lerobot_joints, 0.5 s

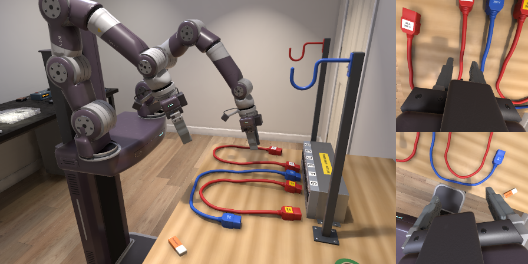R joints -6 -19 13 135 14 33 -34, 325 -129 235, 30 17 -94, 50 -87 1, 94. L joints -8 28 16 98 -5 23 8, 514 136 97, 25 0 -97, -6 -100 -2, 36. Torso joints 633. Base. Camera 604 -839 540, -29 88 -37, 95 30 -3
{"right_j1.pos": -6.5, "right_j2.pos": -18.8, "right_j3.pos": 12.6, "right_j4.pos": 135.1, "right_j5.pos": 13.9, "right_j6.pos": 33.3, "right_j7.pos": -34.1, "right_grip.pos": 100, "left_j1.pos": -7.6, "left_j2.pos": 27.6, "left_j3.pos": 16.4, "left_j4.pos": 98.4, "left_j5.pos": -4.9, "left_j6.pos": 23.3, "left_j7.pos": 8.1, "left_grip.pos": 38, "t1.pos": 633.4, "forward.pos": 0.0, "left.pos": 0.0, "turn_left.pos": 0.0}

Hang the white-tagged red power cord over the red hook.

{"right_j1.pos": -6.5, "right_j2.pos": -18.9, "right_j3.pos": 12.6, "right_j4.pos": 135.2, "right_j5.pos": 13.9, "right_j6.pos": 33.2, "right_j7.pos": -34.0, "right_grip.pos": 100, "left_j1.pos": -10.6, "left_j2.pos": 16.4, "left_j3.pos": 19.4, "left_j4.pos": 113.0, "left_j5.pos": -0.2, "left_j6.pos": 29.3, "left_j7.pos": 2.8, "left_grip.pos": 38, "t1.pos": 633.4, "forward.pos": -0.2, "left.pos": 0.0, "turn_left.pos": 0.0}
